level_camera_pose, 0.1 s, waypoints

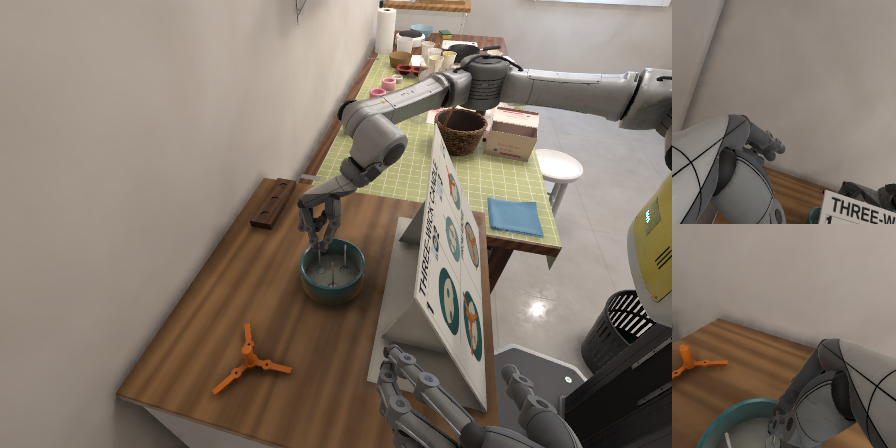R -41 510 469, -6 89 -46, -99 2 17, 0, tips 17 39 135, 18 55 135, 7 47 79, -11 43 70. L 110 321 137, -12 44 89, 98 19 4, 104, tips 9 10 133, 25 -112 135, 6 -113 135, -11 -113 131. Base. Camera 599, -1 70 72, 100 1 0
R490627367494589454401502517000t500500500i500500500m500500500r500500500 L527580284488544589598519504104t500500500i500500500m500500500r500500500 B500500500

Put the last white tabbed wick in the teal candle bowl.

R490628367t501502499i500501501r500500501 L528580284487544589598519504104 B501500500
